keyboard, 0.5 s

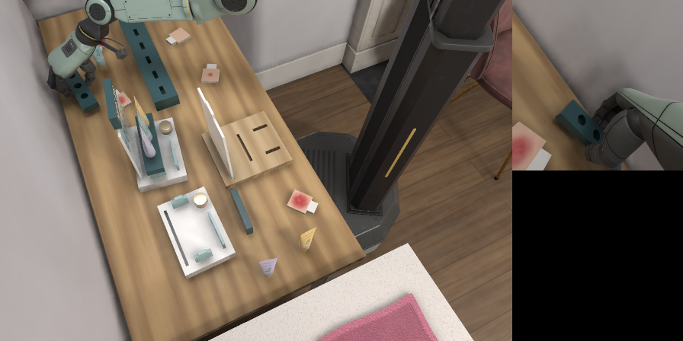R -508 891 769, -21 97 12, -80 -10 -60, 39, tips 19 25 149, 31 84 150, 8 84 150, -13 50 70. Base. Camera 934, 0 88 48, 100 0 0

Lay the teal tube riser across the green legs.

> d8 r40 s2 x15 middle 0 -2 0 ring 0 2 -2
